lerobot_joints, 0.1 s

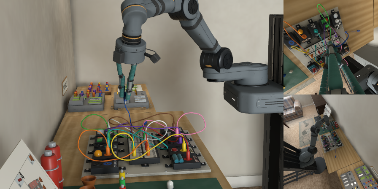R joints -15 -26 36 65 -50 104 -11, 575 231 212, 11 -30 -95, 34 -88 32, 15. Torso joints 712. Camera 596 1640 515, -5 -98 -21, -100 6 -3
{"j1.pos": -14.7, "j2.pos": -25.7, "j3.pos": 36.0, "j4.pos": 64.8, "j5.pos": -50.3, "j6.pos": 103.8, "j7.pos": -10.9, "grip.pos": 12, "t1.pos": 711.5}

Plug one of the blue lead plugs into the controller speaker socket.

{"j1.pos": -15.5, "j2.pos": -31.0, "j3.pos": 38.3, "j4.pos": 70.6, "j5.pos": -50.4, "j6.pos": 95.8, "j7.pos": -3.9, "grip.pos": 0, "t1.pos": 711.5}
